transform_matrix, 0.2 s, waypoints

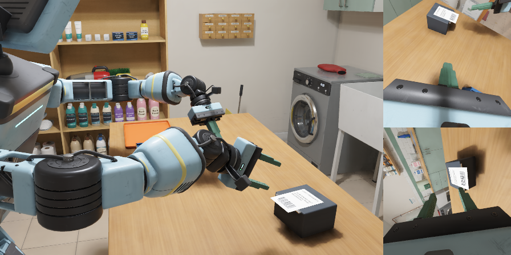R 748 -97 172, 83 32 -46, -43 -17 -89, 54. L 657 190 154, 36 -66 -67, -87 -49 2, 0. Base. Camera 526 -853 573, 4 94 -34, 100 -4 0
right matrix: 0.358 -0.431 0.828 0.748 -0.934 -0.169 0.316 -0.097 0.004 -0.886 -0.463 0.172; gripper: 0.054
left matrix: 0.336 -0.872 0.356 0.657 -0.576 -0.489 -0.655 0.190 0.746 0.015 -0.666 0.154; gripper: 0.000
base: 0.000 0.000 0.000

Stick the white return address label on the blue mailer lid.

right matrix: 0.358 -0.431 0.828 0.754 -0.934 -0.169 0.316 -0.095 0.004 -0.886 -0.463 0.149
left matrix: 0.336 -0.872 0.356 0.657 -0.575 -0.489 -0.655 0.190 0.746 0.015 -0.666 0.154
